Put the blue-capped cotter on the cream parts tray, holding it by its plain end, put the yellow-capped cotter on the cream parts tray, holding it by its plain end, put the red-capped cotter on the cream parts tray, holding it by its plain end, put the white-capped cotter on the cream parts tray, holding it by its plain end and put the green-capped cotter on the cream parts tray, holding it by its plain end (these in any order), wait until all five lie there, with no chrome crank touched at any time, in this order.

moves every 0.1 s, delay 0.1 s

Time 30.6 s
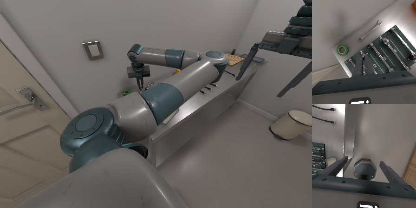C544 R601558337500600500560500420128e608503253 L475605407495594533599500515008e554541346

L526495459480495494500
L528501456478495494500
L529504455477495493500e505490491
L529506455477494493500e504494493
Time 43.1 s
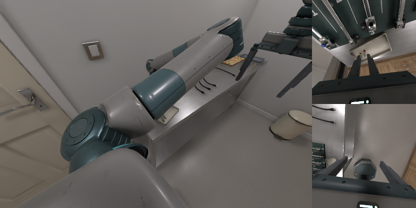C544 R601558337500600500560500420128e607503253 L512617360520586454591502542024e553518339

L476478508519490513500
L473482509519490514500
L471485510519490514500e515499471
L469488510519491514500
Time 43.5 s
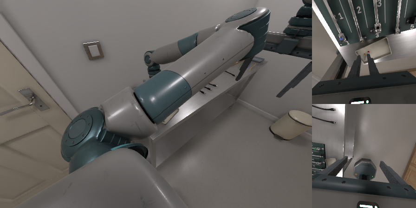C544 R601558337500600500560500420128e607503253 L506610363511596474585505552024e558513329

L468491510520491514500
L468493510520490514500
L468496510520490514500
L468498510519490514500
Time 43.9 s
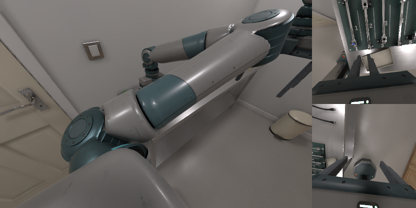C544 R601558337500600500560500420128e607503253 L496607367498600495579505562024e562515321

L468500510519491514500e516526481
L470502509518491513500
L473504507515493511500
L477506506511494508500
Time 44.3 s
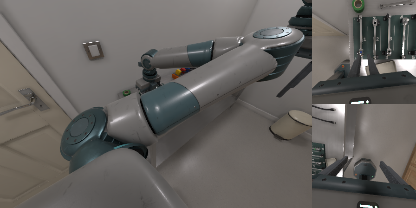C544 R601558337500600500560500420128e607503253 L486607370483597515571502570024e567522316

hold
L491502502
L496500500
L498499499501500501500
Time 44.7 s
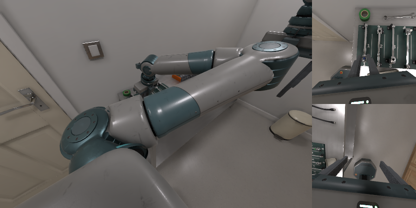C544 R601558337500600500560500420128e607503253 L480608372475594522567500574024e568527315

hold
hold
hold
L500507499
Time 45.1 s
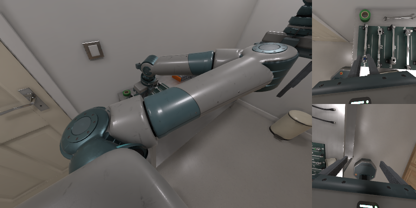C544 R601558337500600500560500420128e607503253 L480608372474594523567500574024e569528315

L500514498
L500518498
L500516499
L499511499
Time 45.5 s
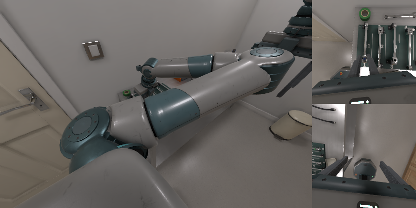C544 R601558337500600500560500420128e607503253 L480612372474594523567500574024e569531315

L499506499
hold
hold
hold
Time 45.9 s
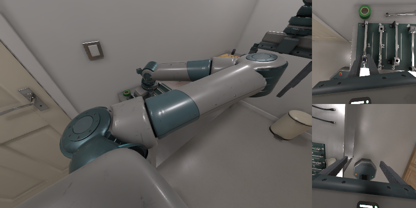C544 R601558337500600500560500420128e607503253 L480615372474594523567500574024e570534316

L500499498500500500476
hold
hold
hold
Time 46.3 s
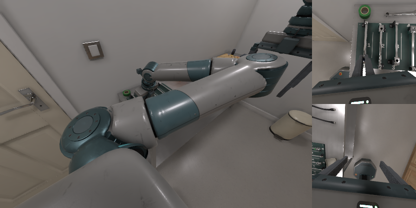C544 R601558337500600500560500420128e607503253 L480615372474594523567500574008e570534316

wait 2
L500492499
L500484499e498485496
L499476499
L500472498500500499500
L504472497498501498500
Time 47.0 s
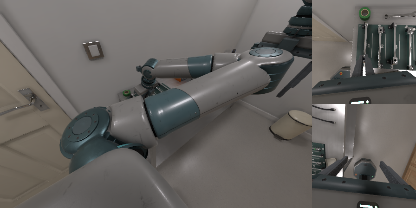C544 R601558337500600500560500420128e607503253 L480611372474594523567500574008e569531315

L510476497495503496500
L518485496490505493500
L524493494486507490500
L527500493483508488500
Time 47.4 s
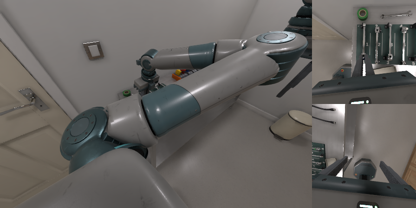C544 R601558337500600500560500420128e607503253 L484604371480596518570502572008e567522314

L529504492482509487500e484480520
L529506492481510487500e484482522
L529507491481510486500
L529507492481510486500
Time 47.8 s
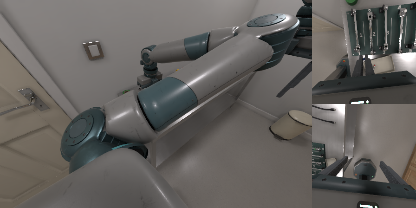C544 R601558337500600500560500420128e607503253 L493605369494600500577505564008e563516320

L529508492481509486500
L529509492481509486500
L529510492482509486500
L528511492482509486500e484502529
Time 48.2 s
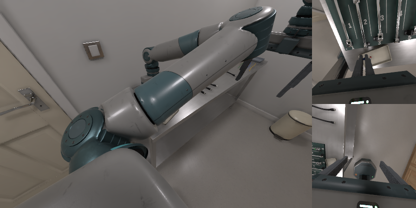C544 R601558337500600500560500420128e607503253 L502608367507597478584506554008e558513328

L527512492482509487500e484505529
L526512492482509487500
L525512492483509488500
L522512493486507490500
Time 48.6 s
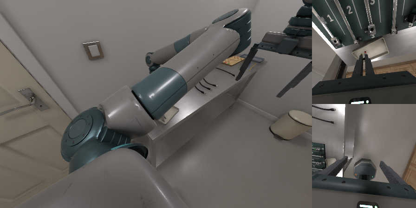C544 R601558337500600500560500420128e607503253 L511613365517589458590503544008e553514337

L518511494490505492500
L512508496
hold
hold
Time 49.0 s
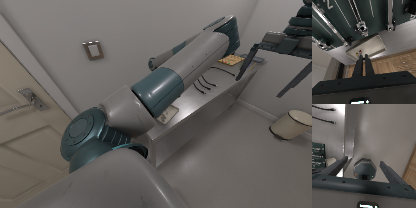C544 R601558337500600500560500420128e607503253 L517616363522582447592501539008e550518343

hold
hold
L499506499
L499512498
L499516498
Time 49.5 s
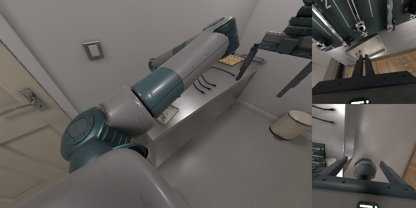C544 R601558337500600500560500420128e607503253 L517617364522582447592500539008e550519343

L500515499
L500510499
L500505499500500500516
hold
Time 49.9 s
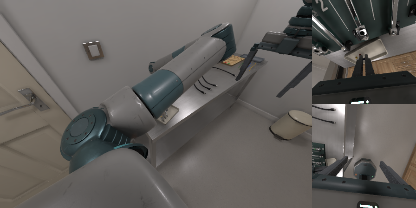C544 R601558337500600500560500420128e607503253 L517622363522582447592500539008e550523344

hold
hold
hold
hold
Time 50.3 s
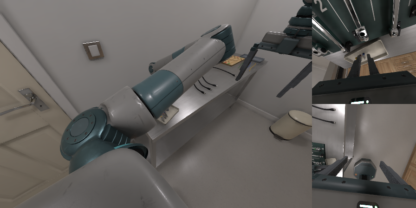C544 R601558337500600500560500420128e607503253 L517622364522582447592500539024e550523345

L499490500501500500500
L498481503503501500500e498486495
L496472513508502502500e500478488
L493468525514504504500
L491469537519505505500
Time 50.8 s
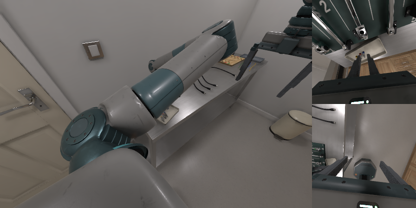C544 R601558337500600500560500420128e607503253 L516618365521583449592499538024e550519343

L489474546522505506500
L488480551523506506500e504491489
L487484555523506507500e504495491
L486488556524506507500e504499494
